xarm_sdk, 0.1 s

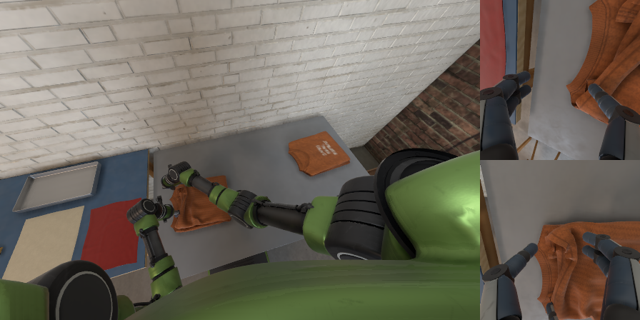R 534 229 89, 24 3 -97, 6 -100 -1, 69, tips 0 -44 145, 12 42 147, -12 43 147. L 369 308 74, 6 31 -95, 14 -94 -30, 89, tips 0 54 145, 12 -53 147, -12 -53 146. Base. Head -15 58. Camera 100 -16 931, 51 -14 -85, -26 -97 0
right.set_servo_cartesian([534.5, 229.4, 89.3, -179.1, -13.7, 3.4])
right.set_gripper_position(465)
right.move_thumb(0.0, -43.6, 145.5)
right.move_index(11.5, 42.4, 146.5)
right.move_middle(-11.5, 42.5, 146.5)
left.set_servo_cartesian([368.9, 308.2, 73.8, -162.4, -5.5, 6.7])
left.set_gripper_position(603)
left.move_thumb(0.0, 53.7, 145.5)
left.move_index(11.5, -52.8, 146.8)
left.move_middle(-11.5, -53.0, 146.4)
base.move(0.0, 0.0, 0.0)
head.move(-14.9, 58.1)

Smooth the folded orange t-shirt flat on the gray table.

right.set_servo_cartesian([524.3, 211.6, 105.7, -185.0, -18.8, 15.0])
right.set_gripper_position(467)
right.move_thumb(0.0, -43.8, 145.5)
right.move_index(11.5, 42.9, 146.5)
right.move_middle(-11.5, 43.1, 146.5)
left.set_servo_cartesian([368.4, 311.5, 78.0, -162.3, -5.5, 6.7])
left.set_gripper_position(607)
left.move_thumb(0.0, 53.8, 145.6)
left.move_index(11.5, -52.7, 146.7)
left.move_middle(-11.5, -52.8, 147.1)
base.move(0.0, 0.1, 0.0)
